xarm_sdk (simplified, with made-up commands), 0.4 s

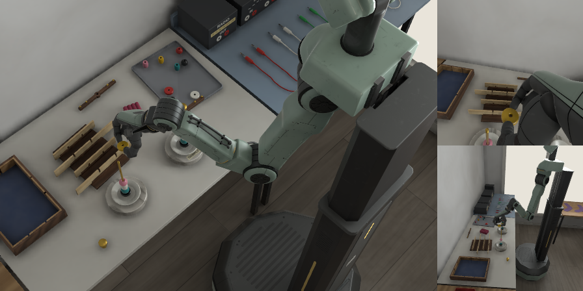R 476 325 241, -1 41 -91, 96 -25 -12, 15, tips 23 32 129, 23 78 131, 8 54 78, -13 51 70. Base. Camera -325 785 1726, 35 -38 -85, -71 -70 2
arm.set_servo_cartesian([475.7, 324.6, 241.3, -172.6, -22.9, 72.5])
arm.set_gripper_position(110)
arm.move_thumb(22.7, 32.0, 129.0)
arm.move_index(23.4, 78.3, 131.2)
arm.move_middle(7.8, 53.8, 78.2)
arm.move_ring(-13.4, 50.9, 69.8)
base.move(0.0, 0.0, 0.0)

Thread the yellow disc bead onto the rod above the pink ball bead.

arm.set_servo_cartesian([451.3, 364.7, 239.0, -172.1, -22.9, 73.4])
arm.set_gripper_position(0)
arm.move_thumb(23.2, 34.1, 127.7)
arm.move_index(24.2, 73.4, 129.5)
arm.move_middle(7.8, 53.8, 78.1)
arm.move_ring(-13.3, 50.9, 69.8)
